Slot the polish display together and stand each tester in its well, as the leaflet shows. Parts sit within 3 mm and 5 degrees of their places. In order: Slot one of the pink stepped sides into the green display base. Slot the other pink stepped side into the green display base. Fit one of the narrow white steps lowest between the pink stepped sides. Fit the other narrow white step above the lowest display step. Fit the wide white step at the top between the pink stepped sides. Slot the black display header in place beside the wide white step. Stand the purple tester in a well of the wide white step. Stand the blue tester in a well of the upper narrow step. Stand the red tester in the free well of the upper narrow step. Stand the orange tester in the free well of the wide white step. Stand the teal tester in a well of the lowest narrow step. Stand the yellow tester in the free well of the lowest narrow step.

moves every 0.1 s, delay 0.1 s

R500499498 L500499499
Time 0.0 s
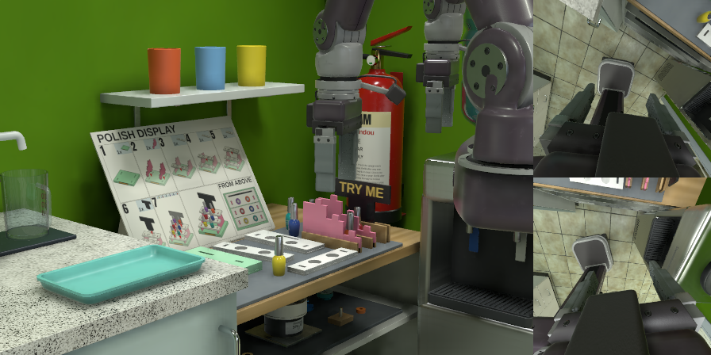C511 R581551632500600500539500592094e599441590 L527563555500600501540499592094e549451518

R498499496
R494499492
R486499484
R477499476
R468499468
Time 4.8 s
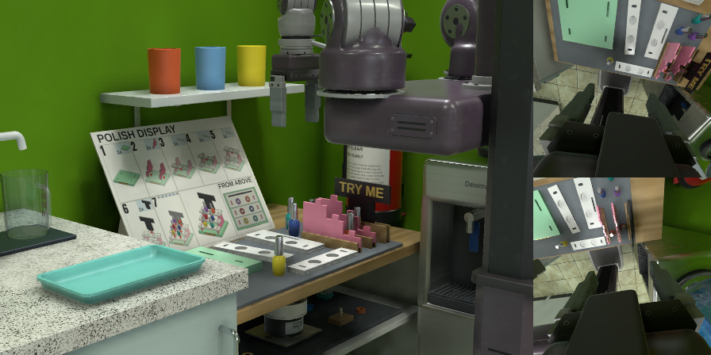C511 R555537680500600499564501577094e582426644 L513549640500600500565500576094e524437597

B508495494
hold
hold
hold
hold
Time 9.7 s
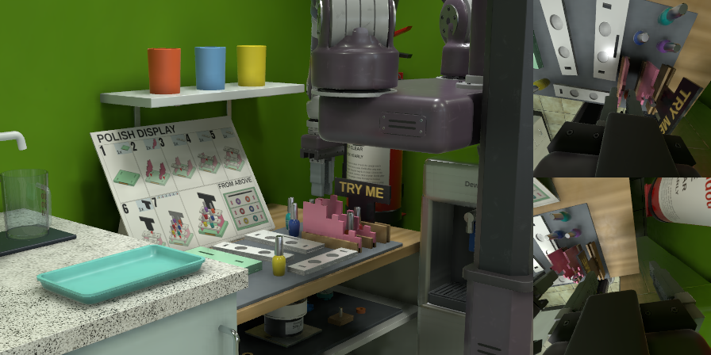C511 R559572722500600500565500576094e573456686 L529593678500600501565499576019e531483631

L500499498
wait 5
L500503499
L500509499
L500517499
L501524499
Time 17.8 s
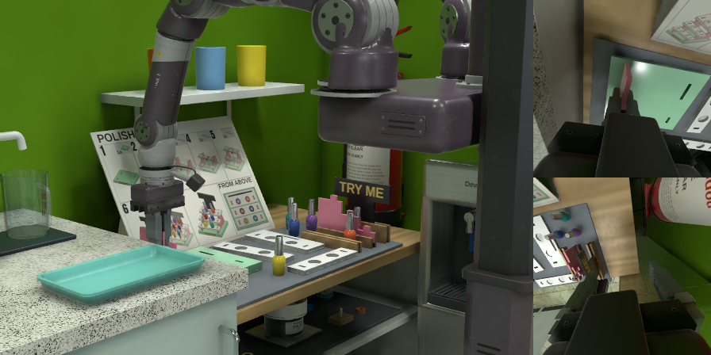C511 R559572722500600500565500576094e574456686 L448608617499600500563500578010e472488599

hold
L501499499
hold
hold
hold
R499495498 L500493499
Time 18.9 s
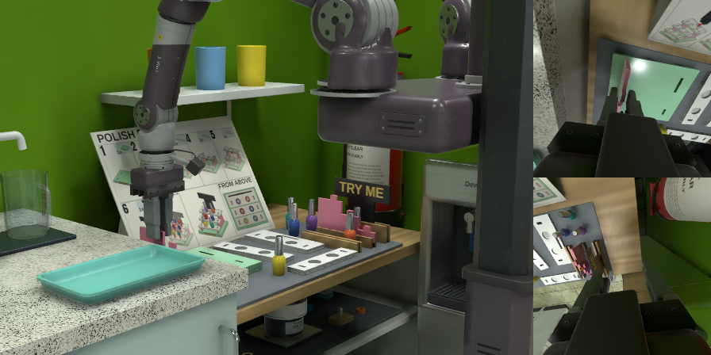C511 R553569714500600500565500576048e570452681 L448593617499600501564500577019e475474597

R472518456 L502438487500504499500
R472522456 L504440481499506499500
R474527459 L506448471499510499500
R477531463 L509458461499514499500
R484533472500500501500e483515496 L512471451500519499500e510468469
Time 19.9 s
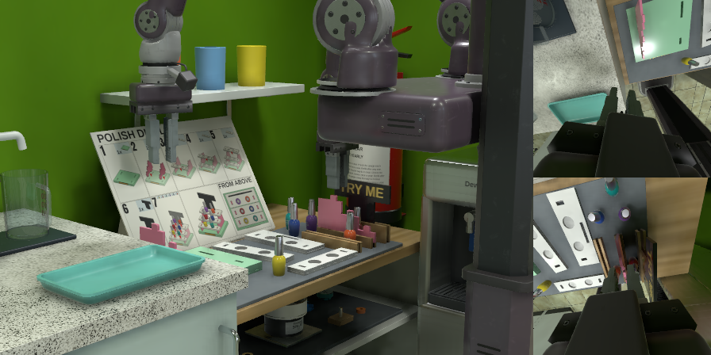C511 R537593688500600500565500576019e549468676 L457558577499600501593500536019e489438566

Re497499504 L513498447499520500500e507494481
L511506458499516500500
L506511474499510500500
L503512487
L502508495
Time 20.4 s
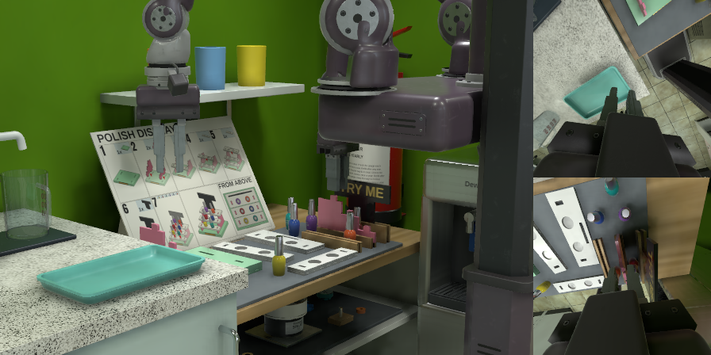C511 R537593688500600500565500576019e549468677 L462559557499600501600500509019e488439555

L502502498499500500500
hold
L501499500
hold
hold
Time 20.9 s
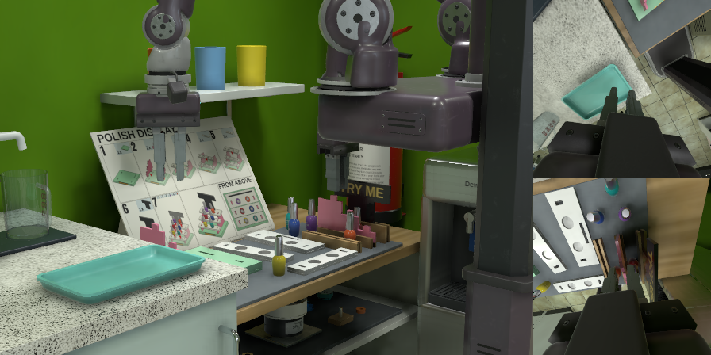C511 R537593688500600500565500576019e549468677 L462561556500600500600500509019e488439555

L501500500
R501500500 L501500501
hold
hold
R501499500
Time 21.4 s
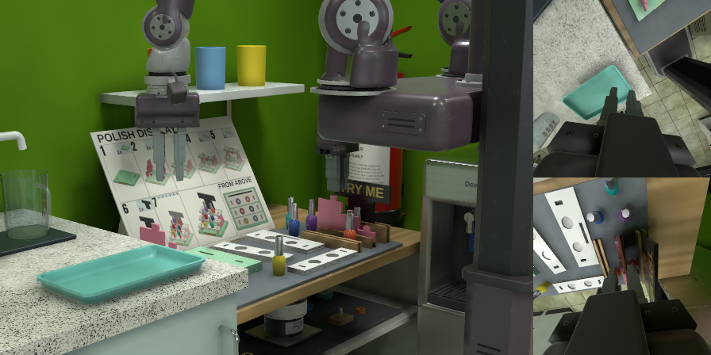C511 R537593688500600500565500576019e549468677 L462561557500600500600500509019e488439556

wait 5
R501504500
R501509500
R501518499
R500524500
R501528500
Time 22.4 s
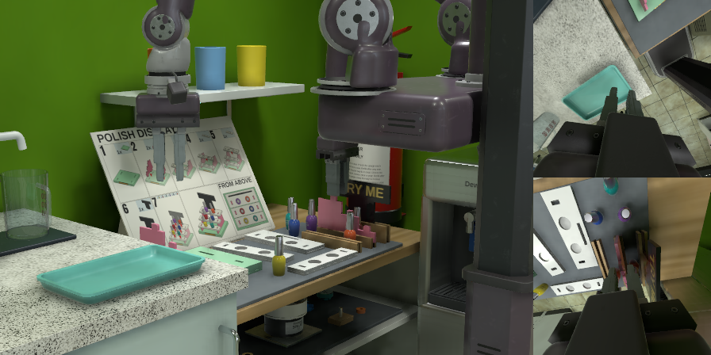C511 R537599688500600500565500576019e547474679 L462561556500600500600500509019e488439556

R501527500
R501521499
R501513499
R501506500
hold
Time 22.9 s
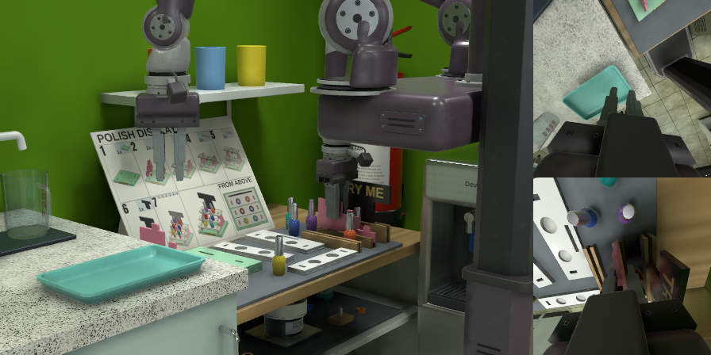C511 R537610688500600500565500576019e545484680 L462561557500600500600500509019e488439556

hold
hold
R500499499500500500481
hold
R501499500
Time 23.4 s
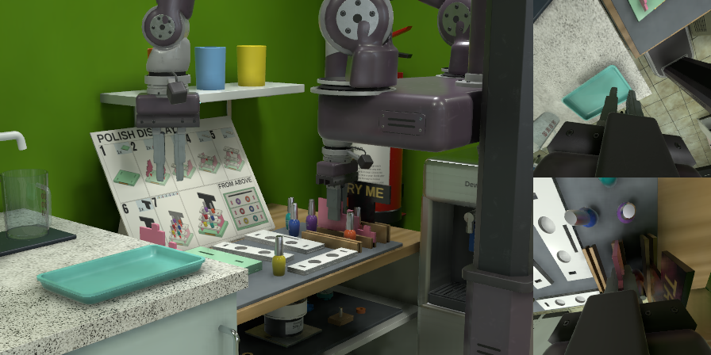C511 R537610688500600500565500576010e545484680 L462561557500600500600500509019e488439556

hold
hold
hold
hold
R501493500
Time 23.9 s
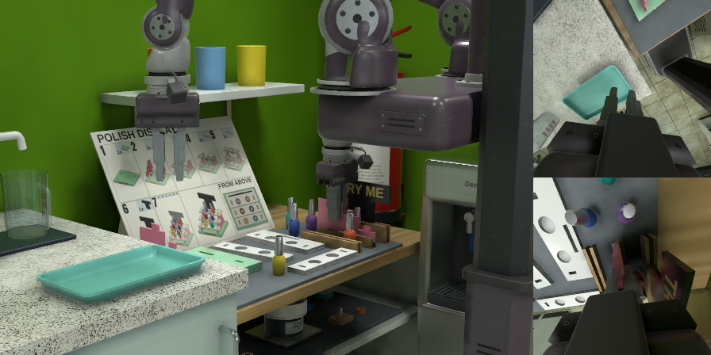C511 R537610688500600500565500576010e545484680 L462561556500600500600500509019e488439555

R501486500
R501477500
R501470500
R499460499
R495453496
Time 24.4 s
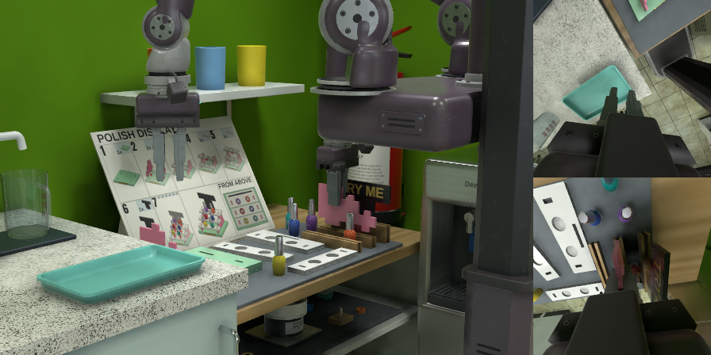C511 R537597688500600501565500576010e548471678 L462561557500600500600500509019e488439556

R486454489 L501499499
R475461483500499500500
R462478475
R453494469499499500500
R448505466
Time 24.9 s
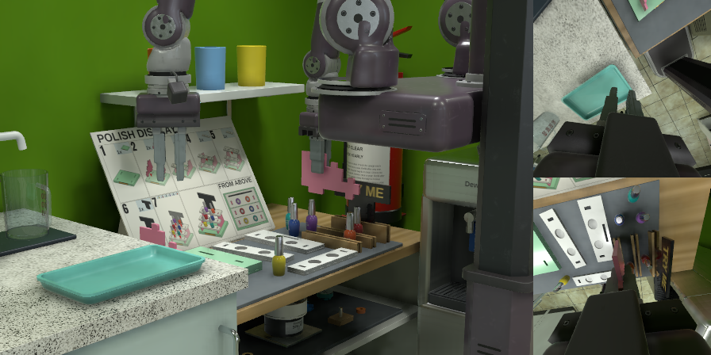C511 R522582678501600501564499577010e542459664 L462561556500600500600500509019e488439556

R446509465499499501500
R446511465
R447512465499499501500
R447513465
R448515465500499501500
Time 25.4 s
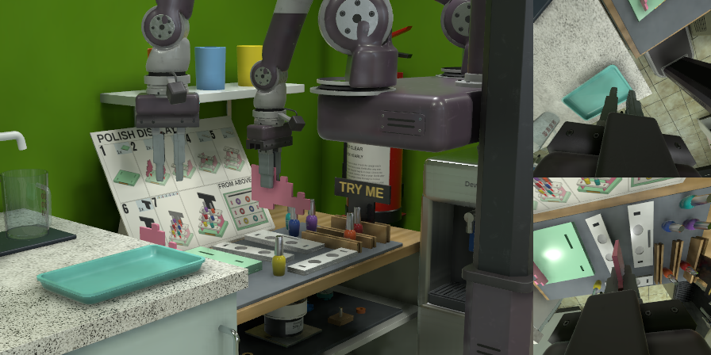C511 R494588660501600500563499577010e527470649 L462561556500600500600500509019e488439555

R448518466
R450521467500499502500
R459524472499499502500
R469525479
R482522487
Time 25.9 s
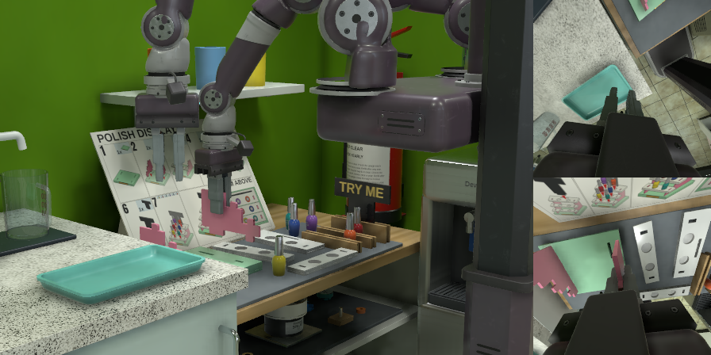C511 R472599644501600500562499578010e518490638 L462561556500600500600500509019e488439556

R492516494
R499509498
hold
R501499500
hold
hold
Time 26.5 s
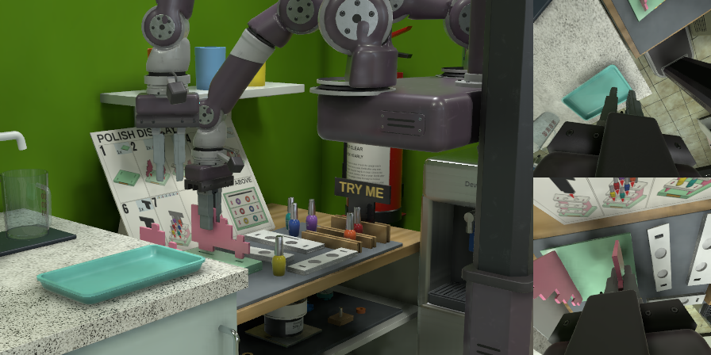C511 R470604643500600500562500578010e517495638 L462561556500600500600500509019e488439555

hold
R501500499
R501501498
R501502498
R501503499
R502504500
R502504500
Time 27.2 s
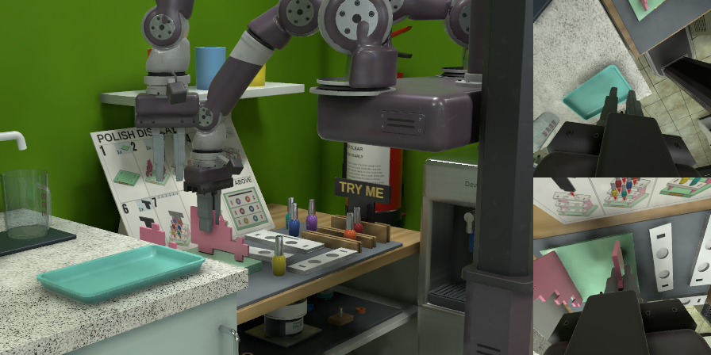C511 R469605642500600500562500578010e517497637 L462561556500600500600500509019e488439555

R501504500
R501504500
R501504500
R501504500
hold
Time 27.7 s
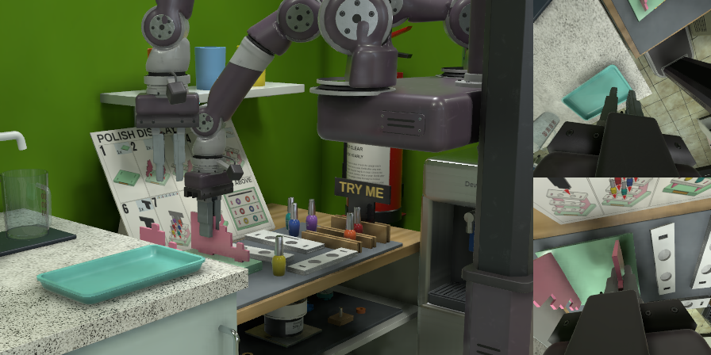C511 R469608642500600500562500578010e517500637 L462561556500600500600500509019e488439555

R502500500
hold
hold
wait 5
R502499500500500500510
R502499500500500500509
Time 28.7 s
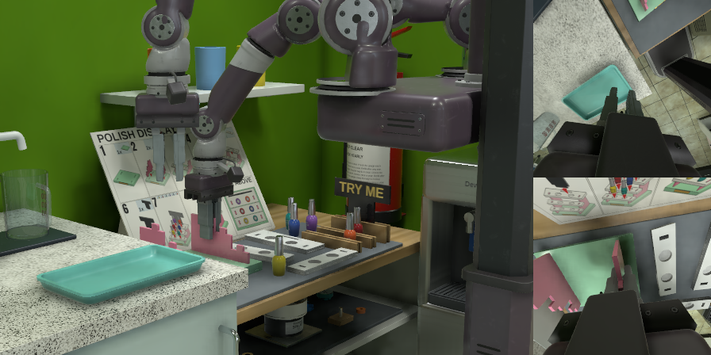C511 R470608642500600500562500578015e517500637 L462561556500600500600500509019e488439555

hold
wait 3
R501493501
R502486501
R502474500
R502464500
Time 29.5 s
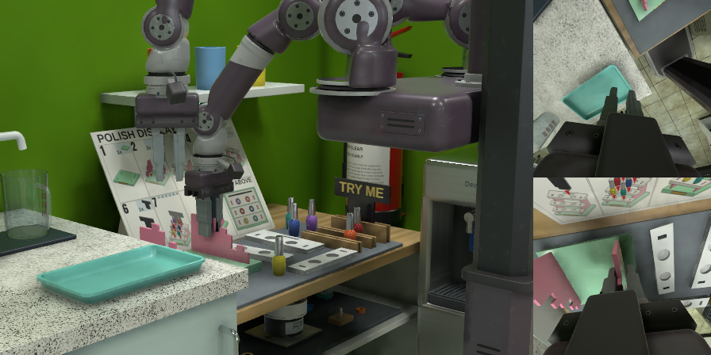C511 R470603642500600500562500578019e517494637 L462561556500600500600500509019e488439555

R503454502500499500500
R505451503
R508457504500499499500
R511470506500499499516
R515490509500498499500
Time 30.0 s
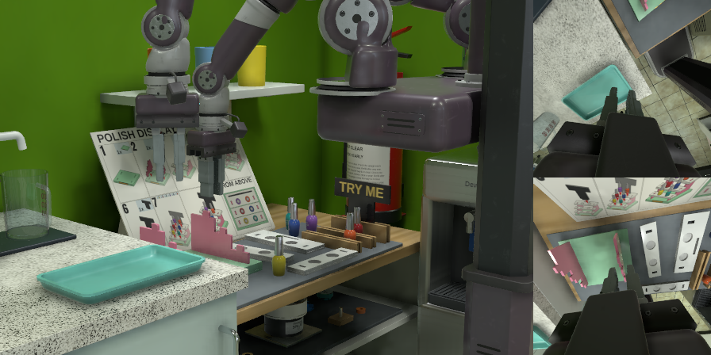C511 R472583644499600500561501579019e521475638 L462561556500600500600500509019e488439555

R520507512500497499527
R526523516500496500500
R531533518500496500500
R532541519500496500500
R529546517500496500500
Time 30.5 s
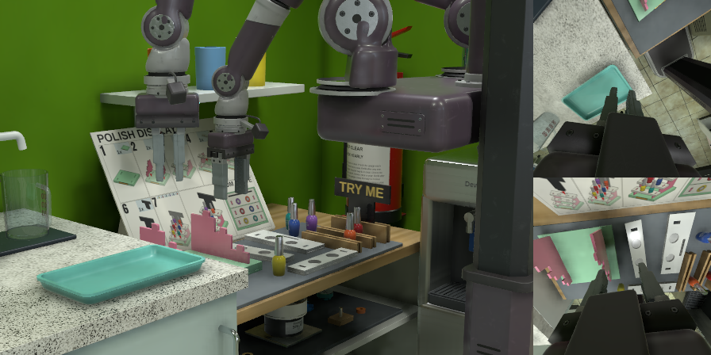C511 R485595652500600500556500583058e523479645 L462561556500600500600500509019e488439555

R521544512
R514539507
R506528504501499501500
R503518501
R501508500
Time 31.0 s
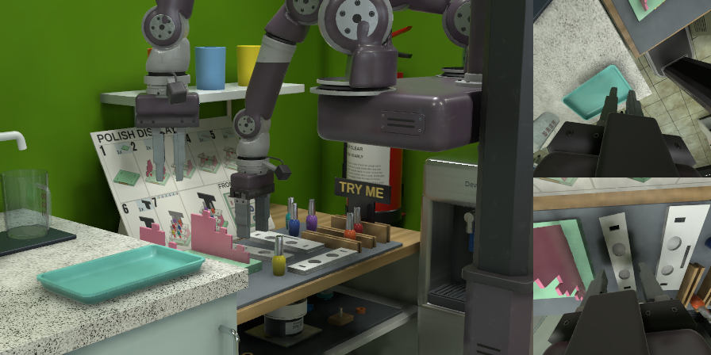C511 R491612656500600500553500585058e522493648 L462561556500600500600500509019e488439555

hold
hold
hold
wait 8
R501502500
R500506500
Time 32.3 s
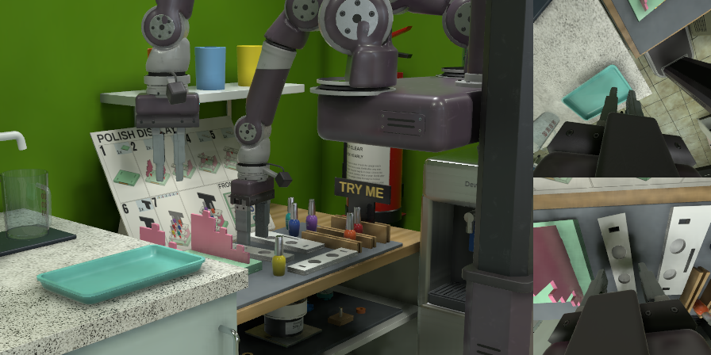C511 R491614656500600500553500585058e521494648 L462561556500600500600500509019e488439555

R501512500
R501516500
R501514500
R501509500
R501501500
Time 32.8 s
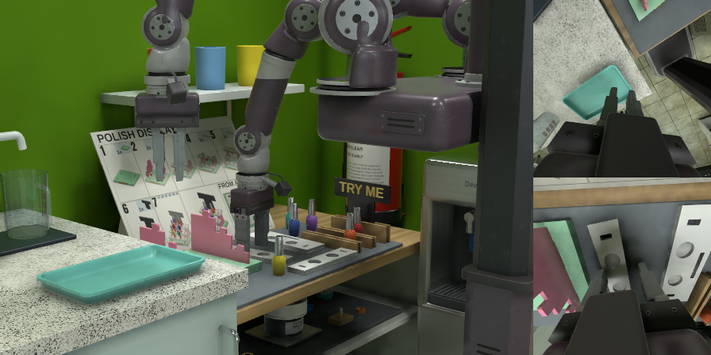C511 R491619656500600500553500585058e521499649 L462561556500600500600500509019e488439555

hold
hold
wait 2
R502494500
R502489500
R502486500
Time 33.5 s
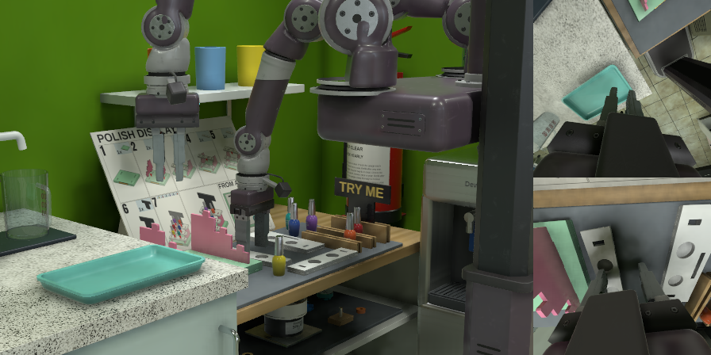C511 R491618656499600500553500585058e521497648 L462561556500600500600500509019e488439555

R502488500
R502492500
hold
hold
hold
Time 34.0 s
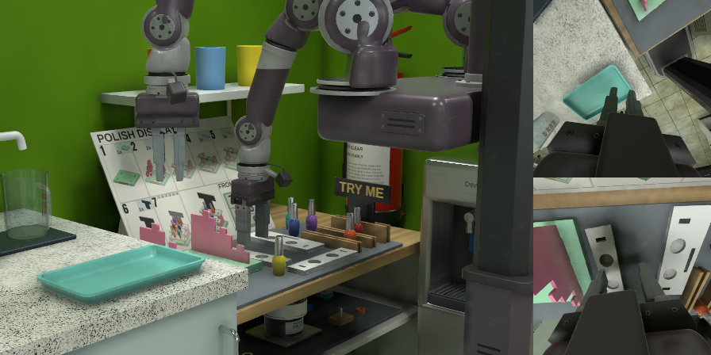C511 R491614656500600500553500585058e522494648 L462561556500600500600500509019e488439555

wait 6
R501495500
R501490498500501500495
R502486490
R503486482499502500500
R503496479
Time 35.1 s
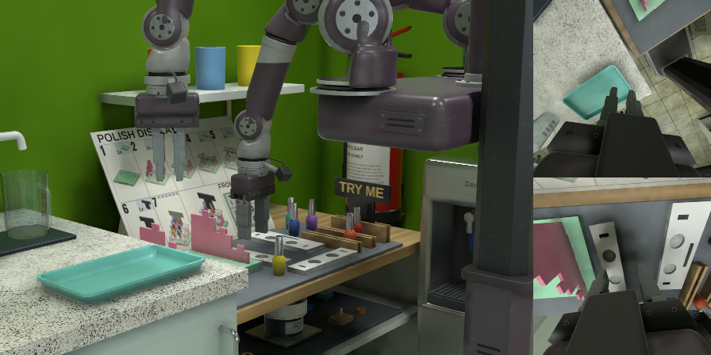C511 R491609652499600500555500584053e522489646 L462561556500600500600500509019e488439555

R502507482500502499500
R502512489
R502511496
R502506500
R502502500
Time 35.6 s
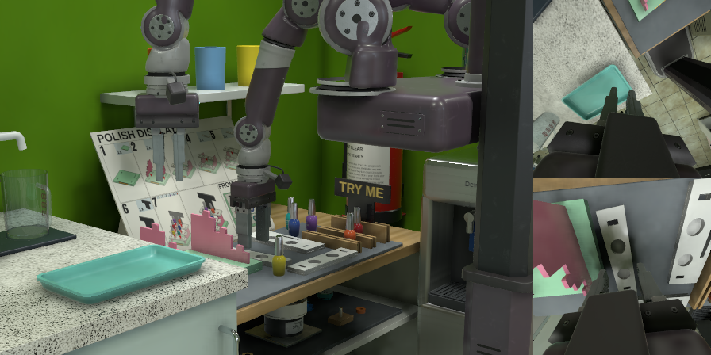C511 R492614647501600500556500583053e520493642 L462561556500600500600500509019e488439556

hold
hold
hold
R500502500500500501500
R500506500
R501512500
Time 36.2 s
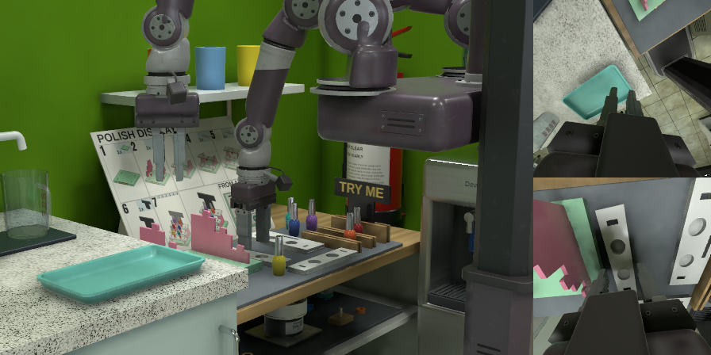C511 R492615647500600500556500583053e520494642 L462561556500600500600500509019e488439555

R501516500
R502514500
R501509500
R501504500
hold
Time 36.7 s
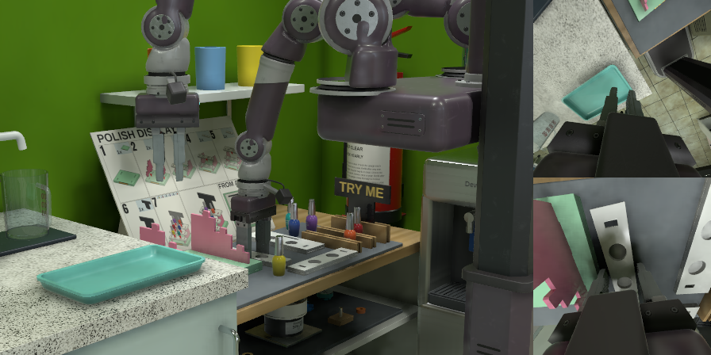C511 R492621647500600500556500583053e520500642 L462561556500600500600500509019e488439555

hold
hold
R501499500500500500480
hold
hold
hold
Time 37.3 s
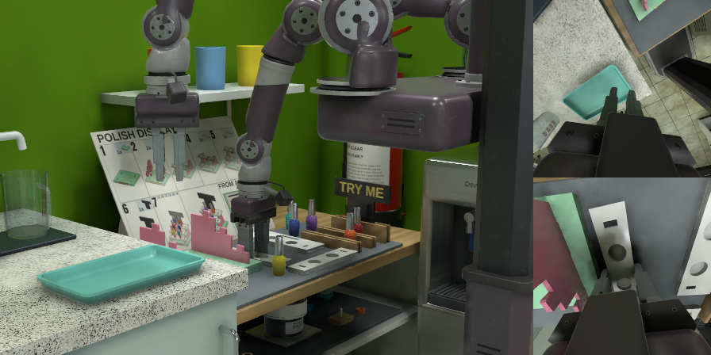C511 R492621647500600500556500583043e520500642 L462561556500600500600500509019e488439555

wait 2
R501493500
R501485500
R501473500500499500500
R501463499500498500500
R500452497500496500500
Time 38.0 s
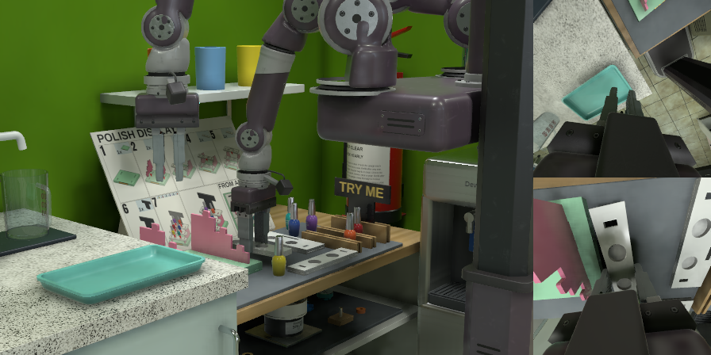C511 R492609647499600500554500584043e521491642 L462561556500600500600500509019e488439555

R499444495500494500500
R497439492500489499500
R496441489500483499500
R493452484500476499500
R491466480499471499500
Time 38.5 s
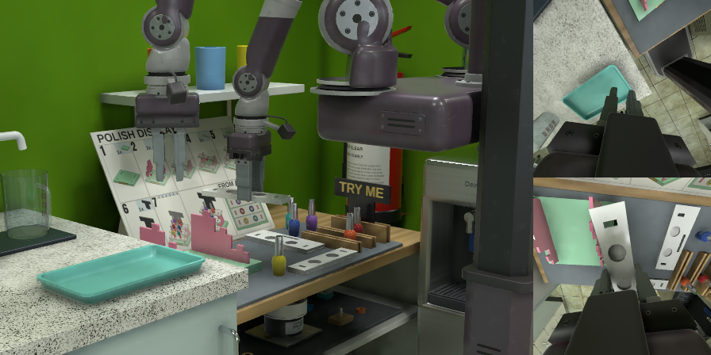C511 R489583642499600500533500595043e526467637 L462561556500600500600500509019e488439555

R489482478499468499500
R488494477500466500500
R489506476500466500500
R489512476500466500500
R490517476500466500500
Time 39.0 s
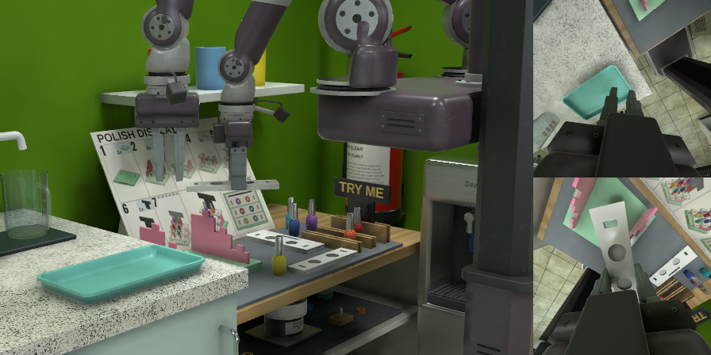C511 R483582630501600500473500596043e524468629 L462561556500600500600500509019e488439556

R489521476499466501500
R490528477499466501500
R490534479500468501500
R493538484500476501500
R496537490500485501500
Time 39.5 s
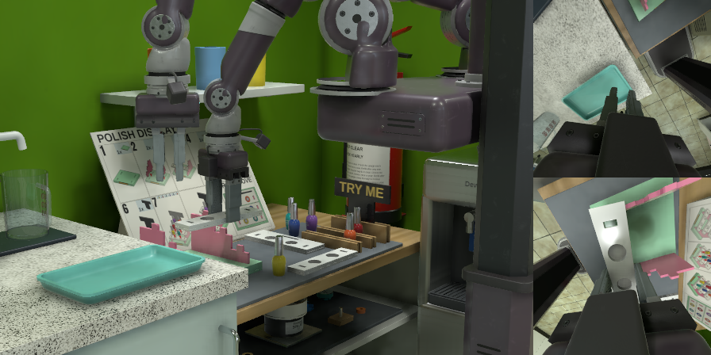C511 R478600618501600500424501565043e519484622 L462561556500600500600500509019e488439556

R499528495499493501500
R501518499
R501508500
hold
hold
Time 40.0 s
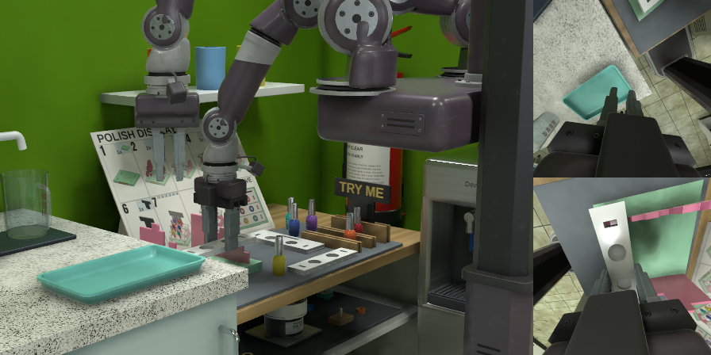C511 R477607617500600499422501562043e518493621 L462561556500600500600500509019e488439556

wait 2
R501499501
R500501502501501501500
R499502502
R499503501
R500503501
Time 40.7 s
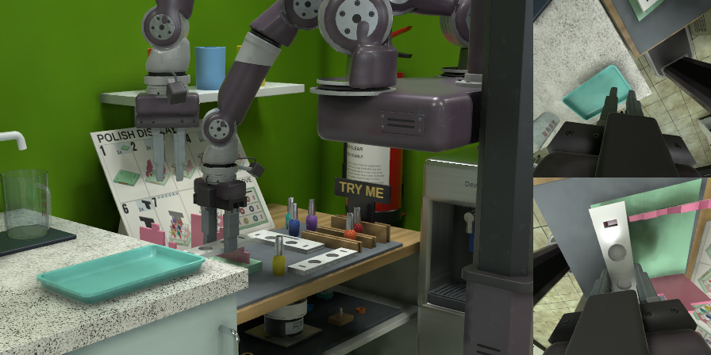C511 R476608618500600500422500563043e518494621 L462561556500600500600500509019e488439556

R501504500
R501504500
R501504500
R501504500
R501504500
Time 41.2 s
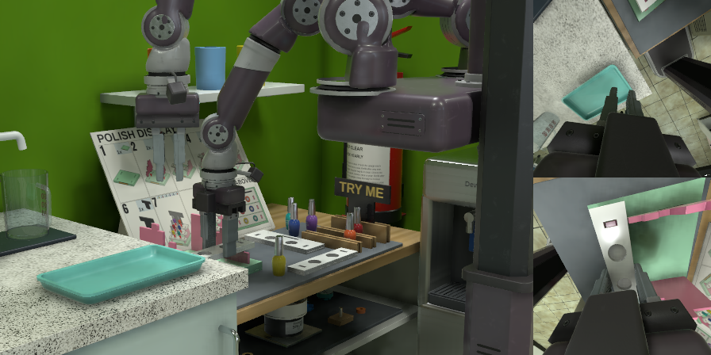C511 R476610618500600500422500563043e517497621 L462561556500600500600500509019e488439556

R501503500
hold
hold
hold
R502500501500500500510
hold
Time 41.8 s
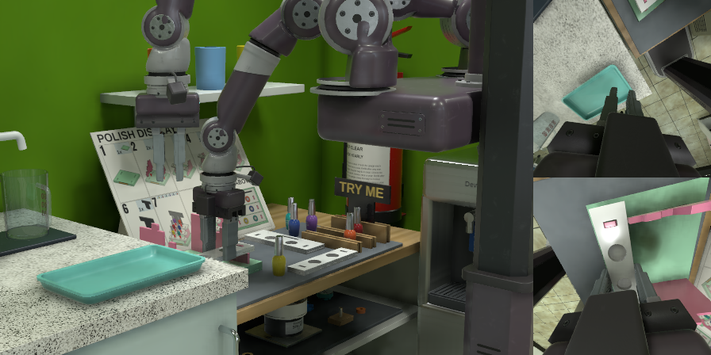C511 R476611618500600500422500563043e517497622 L462561556500600500600500509019e488439556

hold
hold
hold
hold
R501493500 L503494502
R502486501 L506490506500502500500
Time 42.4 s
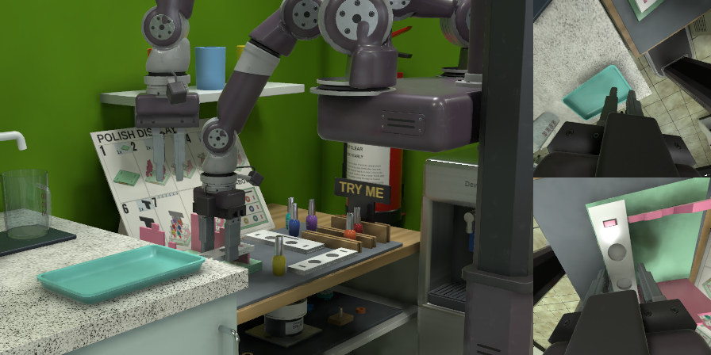C511 R476611618500600500422500563053e517497622 L462561556500600500600500509019e488439556

R505475505500502501500 L514491517500505500500
R510467511500503500500 L523496528500507500505
R517461521500504500500 L531504538500510500500
R525460529500506499500 L536512544500512500509
R531462536500508499500 L538518547501513500500
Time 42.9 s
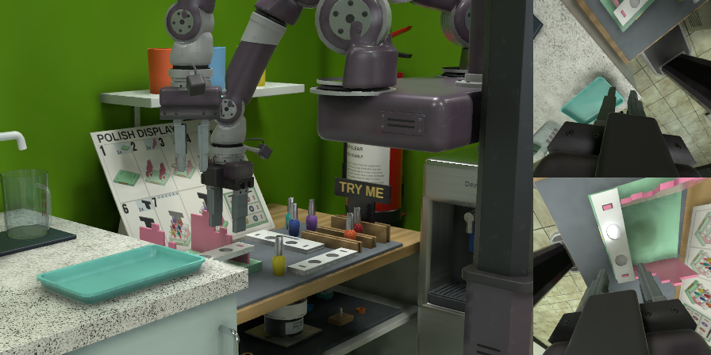C511 R482594626499600500426499568053e521478627 L473561572499600499600500495033e493437566

R534467540500509499500 L538521547501513500509
R536472543500510499500 L538523546501512500500
R538476544500510499500 L537524546501512500509
R539479546500510499500 L537524546500512500500
R539481546501510499500 L535524546500512500506
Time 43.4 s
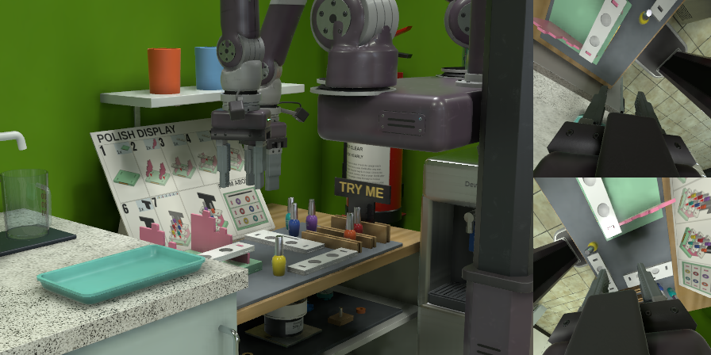C511 R500581648499600499439500579053e532461642 L492574596500600500596500474051e497447592

R539483546501511499500 L535524547501512500500
R540484546501511499500 L534524547501513500500
R540486547500511499500 L534526546501513500500
R539487547500510499500 L533527546501512500500
R539488547501510499500 L533528546501511500500
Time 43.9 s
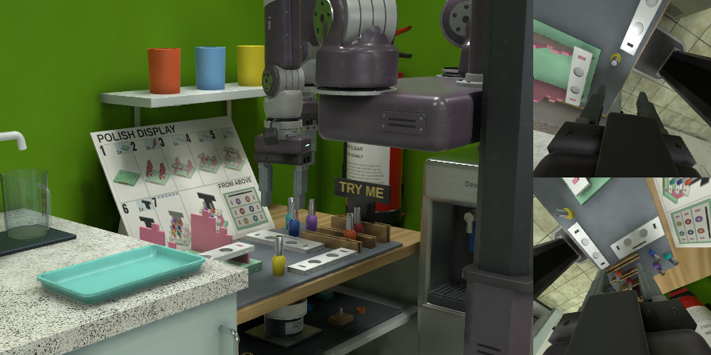C511 R519573673499600499455500589053e546453658 L510588619500600499588500453057e513462613

R539489547501511499500 L533530545501511500500
R540490547501511499500 L532532544501512500500
R539490547501511499500 L530534541501511500500
R539491547501511499500 L525534534502509500500
R539493547501511499500 L519532524502506500500
